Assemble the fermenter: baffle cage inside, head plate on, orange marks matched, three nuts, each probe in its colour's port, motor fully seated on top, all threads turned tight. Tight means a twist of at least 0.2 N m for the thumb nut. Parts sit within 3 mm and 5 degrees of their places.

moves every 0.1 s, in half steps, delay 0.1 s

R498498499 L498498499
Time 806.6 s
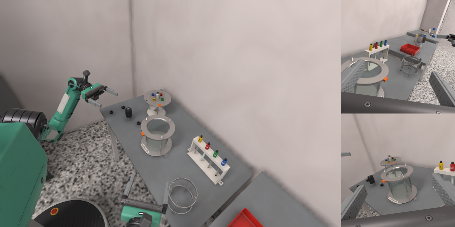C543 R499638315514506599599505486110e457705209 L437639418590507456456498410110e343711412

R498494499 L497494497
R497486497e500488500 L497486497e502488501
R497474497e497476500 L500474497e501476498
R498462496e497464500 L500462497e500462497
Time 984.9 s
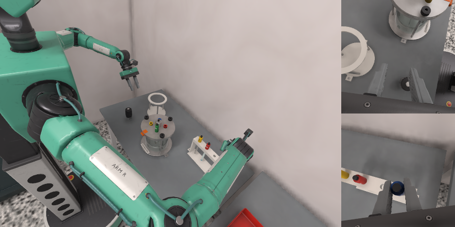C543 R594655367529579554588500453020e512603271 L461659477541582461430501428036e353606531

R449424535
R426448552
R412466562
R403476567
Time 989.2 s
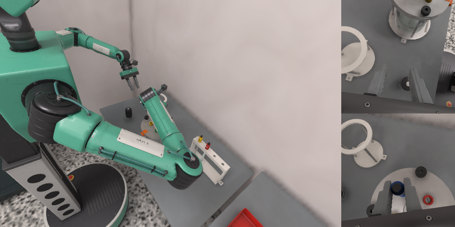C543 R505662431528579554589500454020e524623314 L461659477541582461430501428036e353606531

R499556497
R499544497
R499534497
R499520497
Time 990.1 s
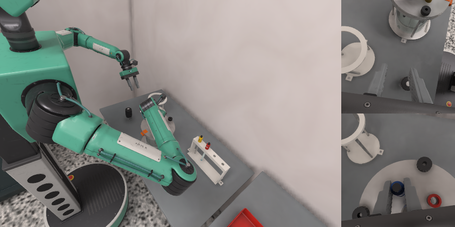C543 R505673431528579555589500454020e522627313 L461659477541582461430501428036e353606531

R499504497499500502508
R498494499500500500500
R499470497
R501448496500502500512e512472507
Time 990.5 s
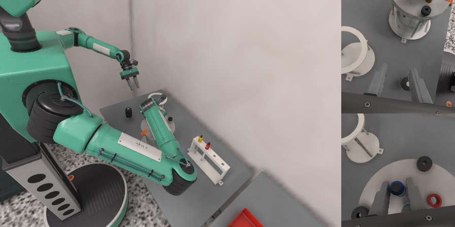C543 R505672431528579554589500454028e522627313 L461659477541582461430501428036e353606531

R515436488500510500500e515466501
R533440478500518500500e511466493
R560462462500522500500
R586484450500522500500
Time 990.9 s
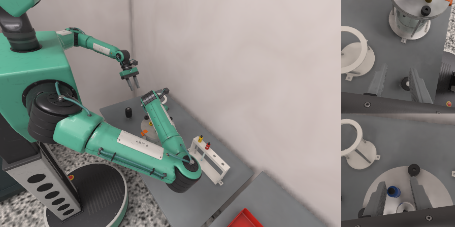C543 R510661428533579552584500446040e524621313 L461659477541582461430501428036e353606531

R598502442500522500500
R596504441500522500500
R596506441500524500500e490480450
R595504443500526500500e492480457
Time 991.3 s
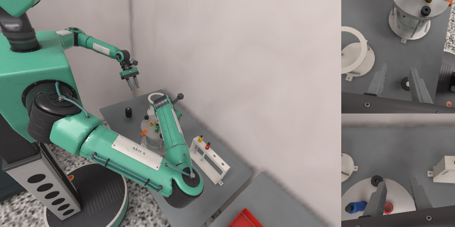C543 R530661417540580546575501433040e522617301 L461659477541582461430501428036e353606531

R595504443500526500500e492484463
R596506441500526500500e492486469
R596506441500526500500
R595506443500524500500
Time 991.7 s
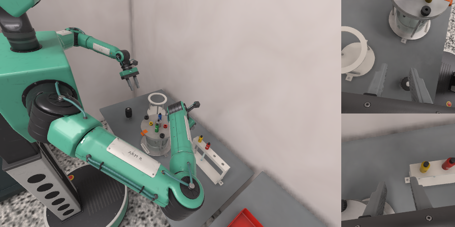C543 R550663405547580537561501421040e521613292 L461659477541582461430501428036e353606531

R593508442500522500500
R591510443500520500500
R582516449498522499500
R568522459498524499500
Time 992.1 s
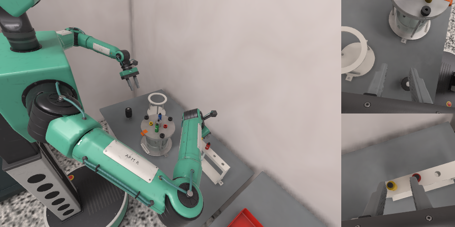C543 R572665392553580528546501411040e519612287 L461659477541582461430501428036e353606531

R539526476500518500500
R513524488500510500500
R499514497
hold
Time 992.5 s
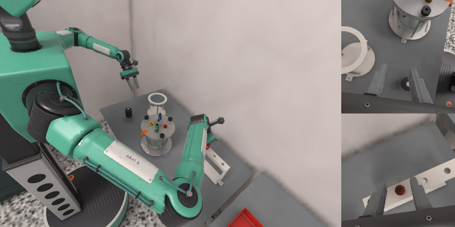C543 R577670389555581523538501407040e519614288 L461659477541582461430501428036e353606531

hold
hold
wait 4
R497518501501502498500e502504507
R497538501501502496500
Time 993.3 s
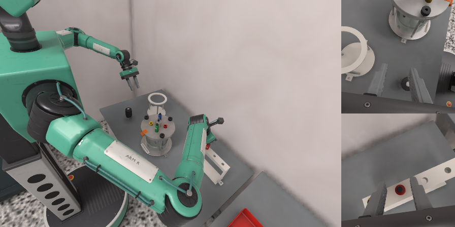C543 R577672390555580523537501407040e519614288 L461659477541582461430501428036e353606531

R497548501
R499548497
R498538499
R498528499
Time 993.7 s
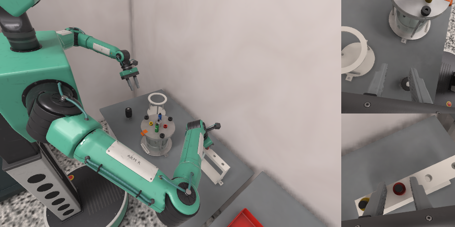C543 R577681390556580523537501407040e518617289 L461659477541582461430501428036e353606531

R498514499
hold
hold
R498496499500500500472
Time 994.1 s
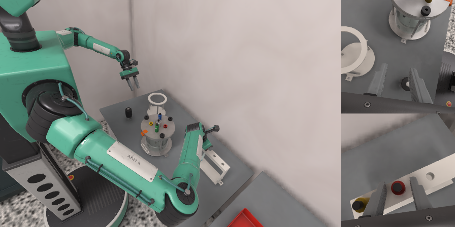C543 R577684390556579523537501407040e518619290 L461659477541582461430501428036e353606531

hold
hold
hold
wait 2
R498472499
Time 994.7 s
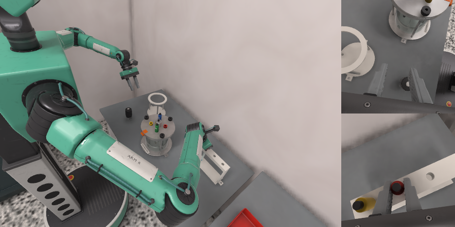C543 R577683390556580523537501407020e518619290 L461659477541582461430501428036e353606531

R498442499
R498410499e510462491
R498394499
R498386499
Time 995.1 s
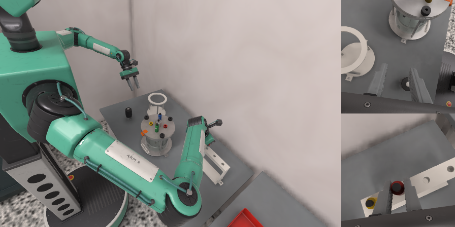C543 R577668390556579523537501407020e519613288 L461659477541582461430501428036e353606531

R496386501
R483392505
R467400514
R439422527e513476517
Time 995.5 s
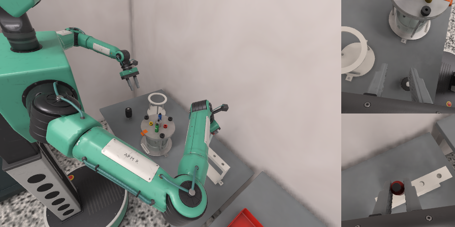C543 R574646391556579523537501407020e521606287 L461659477541582461430501428036e353606531

R416446538
R403464544
R398474546
R399480544
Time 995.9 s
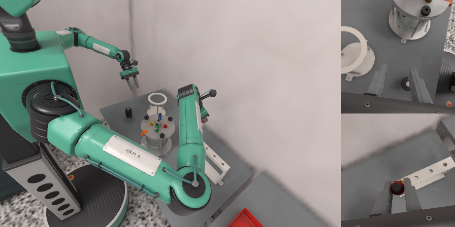C543 R558637398556579523537501407020e523604291 L461659477541582461430501428036e353606531

R396482546
R396484546500498500500e519504566
R396486546
R397490544
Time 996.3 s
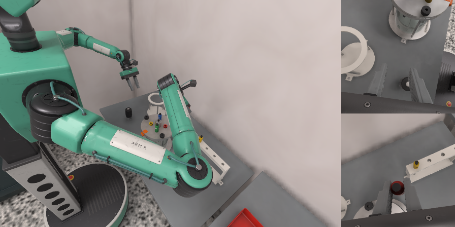C543 R537634407556579523538501407020e526606303 L461659477541582461430501428036e353606531

R400494542e513510588
R416502538e513490577
R437512528e509486558
R466522513e502500529
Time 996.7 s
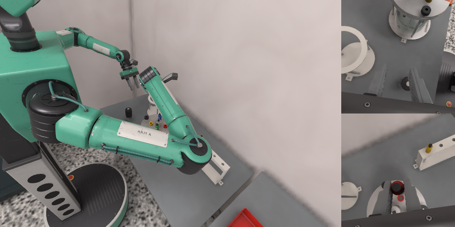C543 R517634417556579523538500407020e530605322 L461659477541582461430501428036e353606531

R484528503e499512508
R497520497
hold
hold
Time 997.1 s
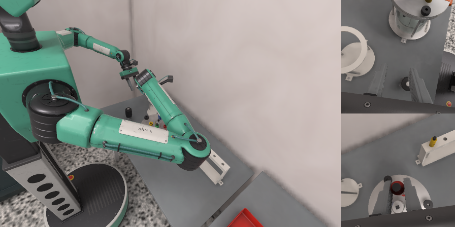C543 R515639417556580523538501407020e529607323 L461659477541582461430501428036e353606531

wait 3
R501498496
hold
R499498496
hold
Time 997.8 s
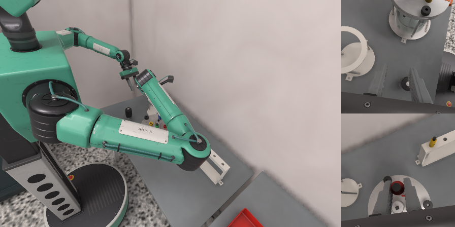C543 R516639417556580523538501407020e529607323 L461659477541582461430501428036e353606531

hold
R498508499
R498518499
R498526499
R499532497
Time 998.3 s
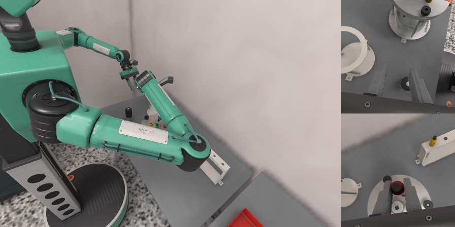C543 R516641417556580523538501407020e529609323 L461659477541582461430501428036e353606531

R499550497
R499570497
R501580498
R501584498
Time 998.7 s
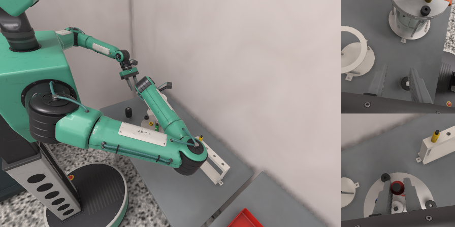C543 R515651417556579523538501407020e527614322 L461659477541582461430501428036e353606531

R501584496502500501500e489532490
R499580496
R499570497
R501556498
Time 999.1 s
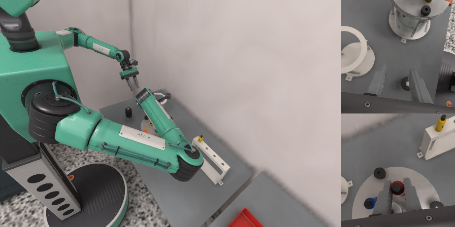C543 R515664417556579524538501407020e526619320 L461659477541582461430501428036e353606531

R501544498
R499534497
R499522497
hold
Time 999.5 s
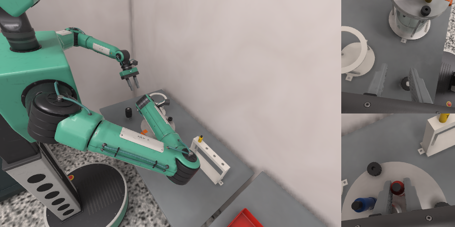C543 R515673417556579524537502407020e524623320 L461659477541582461430501428036e353606531

hold
R499506497
R499504497499500502510
R499502497499500502509
hold
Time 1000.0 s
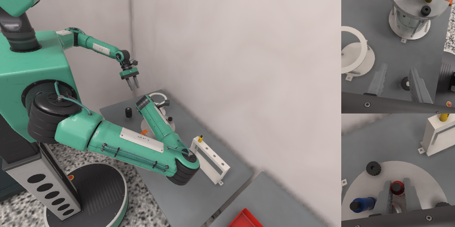C543 R515673417556579524537501407029e524623320 L461659477541582461430501428036e353606531

hold
R499494497
R499470497
R503446497500500500512
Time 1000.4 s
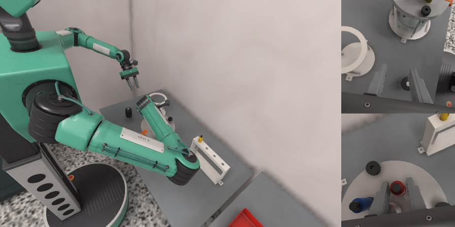C543 R515673417556580524537501407029e524623320 L461659477541582461430501428036e353606531

R529436491
R558444481e511452464
R586468469499500502500
R602490465
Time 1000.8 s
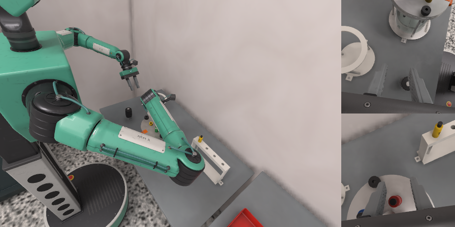C543 R523661415556580524538501407041e526617316 L461659477541582461430501428036e353606531

R609506463
R610508465500500500500
R608512465
R606512466
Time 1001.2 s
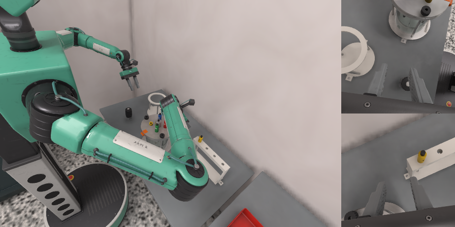C543 R546662408555580523538501407041e525611303 L461659477541582461430501428036e353606531

R601518466500500500500e496486475
R587522470499500502500
R556528480
R527528491
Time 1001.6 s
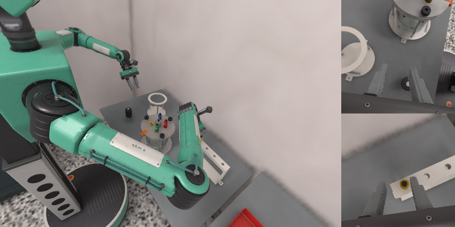C543 R567668402554581523538501407041e524609297 L461659477541582461430501428036e353606531

R506518496
R499506497
hold
R498498499
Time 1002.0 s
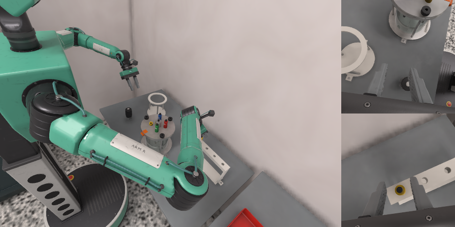C543 R568670401554581523538501407041e523610297 L461659477541582461430501428036e353606531

hold
hold
R497498501
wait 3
R498518499
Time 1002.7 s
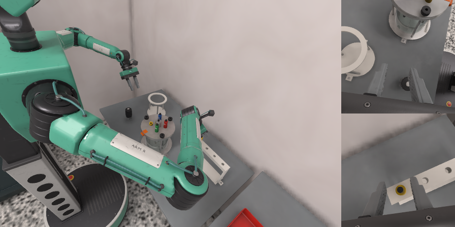C543 R568670402554581523538501407041e524610298 L461659477541582461430501428036e353606531

R498538499
R498550499499500497500
R498548499
R497540497
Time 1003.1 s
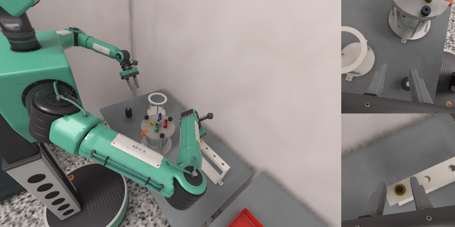C543 R568677402555581523538501407041e523613299 L461659477541582461430501428036e353606531

R497528497
R498512499
hold
hold
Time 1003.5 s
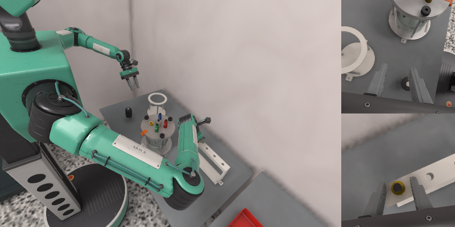C543 R568683402555580523537500407041e522617300 L461659477541582461430501428036e353606531

R498498499500500500472
hold
hold
hold
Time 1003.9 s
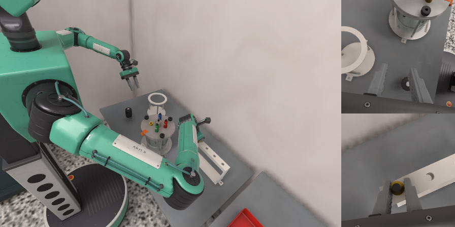C543 R568683402555580523537500407020e522617300 L461659477541582461430501428036e353606531

R499498497
hold
R499498497500500500490
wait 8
R499474497e505484498
R499444497
R498414499
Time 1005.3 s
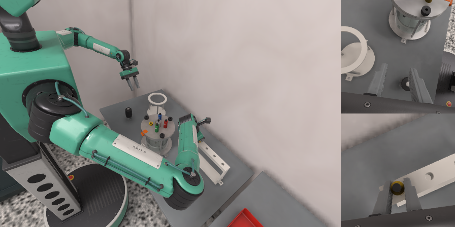C543 R568680401555580523538500407020e523614299 L461659477541582461430501428036e353606531

R498398499
R498386499
R498388499e508454495
R494390500e509452499
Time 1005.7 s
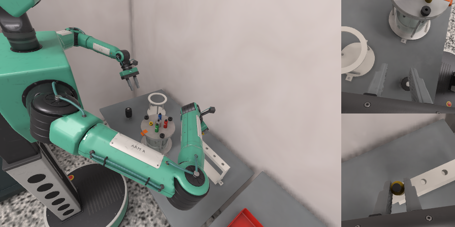C543 R568663401555580523538500407020e524608297 L461659477541582461430501428036e353606531

R484392503
R458404510
R434418517
R413436522
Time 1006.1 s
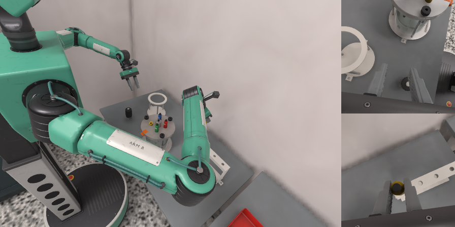C543 R563639402555580523538500407020e526598297 L461659477541582461430501428036e353606531

R405452523502500501500
R399464525e512488536
R398472525e513488545
R395476526
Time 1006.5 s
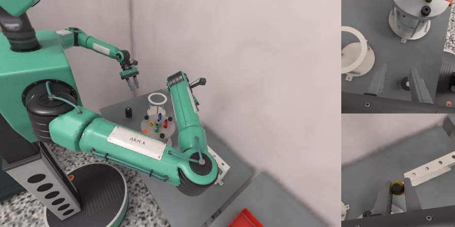C543 R546630407555580523538501407020e527596302 L461659477541582461430501428036e353606531

R392478527
R395480526
R392482527e513490583
R394488528e509462586 Le504498501
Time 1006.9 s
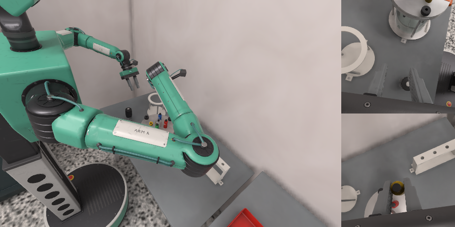C543 R521626413555580523538501407020e531594319 L461659477541582461430501428036e353606531

R394496528e507436592
R399512525e499422591
R406534519e493436591
R436546513e493470566
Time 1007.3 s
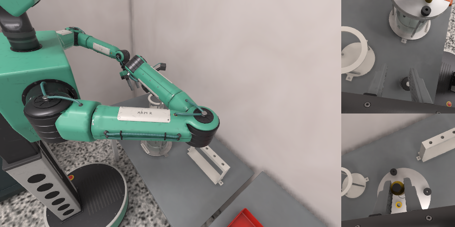C543 R500627418555580523538501407020e531581338 L461659477541582461430501428036e353606531

R466552507
R488548498
R497534497
R499518497
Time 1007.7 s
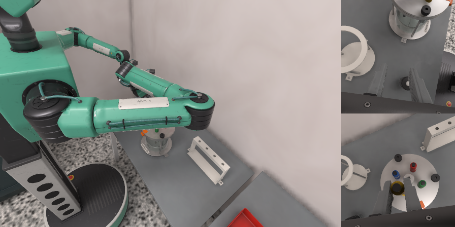C543 R494636420555581523538501407020e530583343 L461659477541582461430501428036e353606531

hold
hold
hold
R499508496
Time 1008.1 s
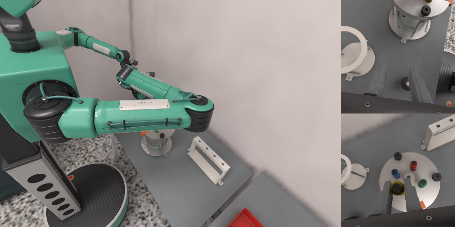C543 R493639420555581523538501407020e530585344 L461659477541582461430501428036e353606531

R500518494
R500526494
R499532496
R499548497
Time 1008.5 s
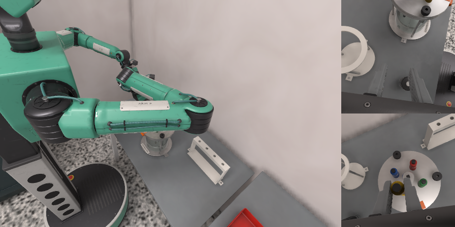C543 R494642420555581523538501407020e530587343 L461659477541582461430501428036e353606531

R499570497e499540502
R501580498e497544503
R501582498e497544501
R501582496e496546501
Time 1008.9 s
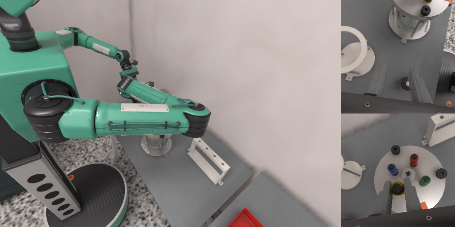C543 R493655420555580523538501407020e530596344 L461659477541582461430501428036e353606531

R499578496e496542499
R499568496
R499556496
R501542498
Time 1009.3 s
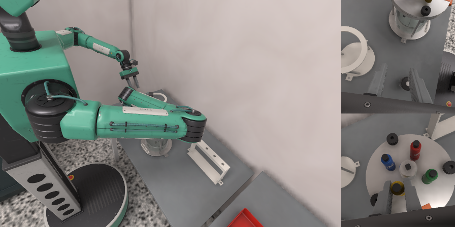C543 R494669420555580523538501407020e529603345 L461659477541582461430501428036e353605531

R499532496
R499520496
hold
hold
